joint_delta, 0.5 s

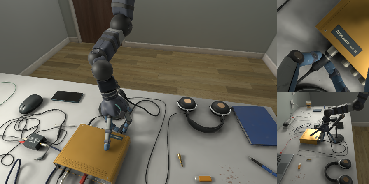R joints 68 10 72 -47 -66 128, 255 -297 28, 33 -4 -94, -82 -50 -27, 12, tips 0 -14 147, 114 1 130, 0 14 146, -117 0 127. Torso joints 561. Base. Camera 591 -524 570, -55 53 -65, 69 72 0

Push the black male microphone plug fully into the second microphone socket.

R495500491518507485488t500519489i500500500m500475484r500500500 B500500500
